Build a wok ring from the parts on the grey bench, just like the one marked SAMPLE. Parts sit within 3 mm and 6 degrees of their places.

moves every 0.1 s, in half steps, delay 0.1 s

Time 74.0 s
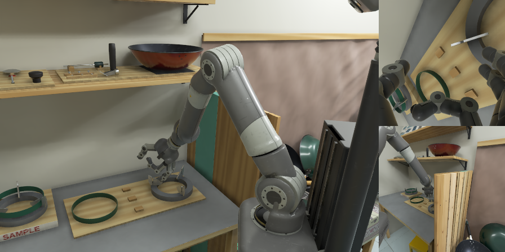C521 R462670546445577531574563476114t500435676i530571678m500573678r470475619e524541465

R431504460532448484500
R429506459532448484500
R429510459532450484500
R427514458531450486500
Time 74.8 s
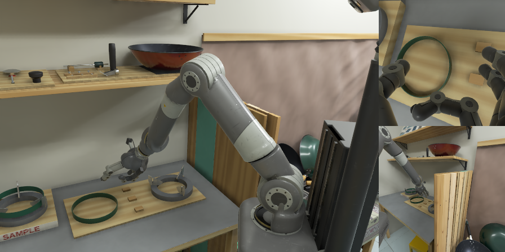C521 R430674527441577525569532565114t500435676i530571678m500573678r470475619e510548456

R430536457532454489500
R437544461528458491500
R446548469523466492500
R467542481515478495500
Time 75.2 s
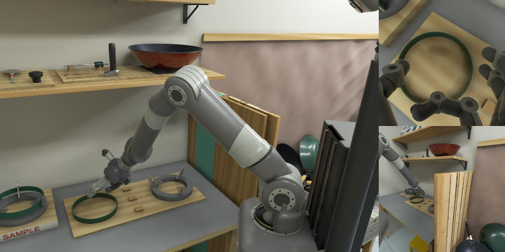C521 R415683517440577522542508590114t500435676i530571678m500573678r470475619e499557451

R487530490507490500500
R498514496
R500506500500500500500
hold
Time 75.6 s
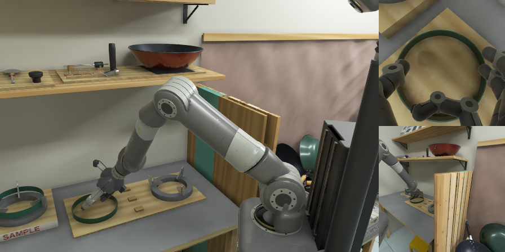C521 R410690514439577521532500595114t500435676i530571678m500573678r470475619e493563449

hold
hold
R502510501
R502522501
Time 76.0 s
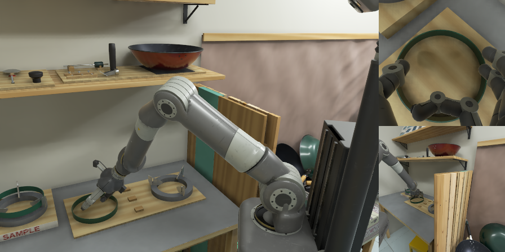C521 R410690515439577521532500595114t500435676i530571678m500573678r470475619e493563449

R500532500
R500536500
R500530500
R500520500
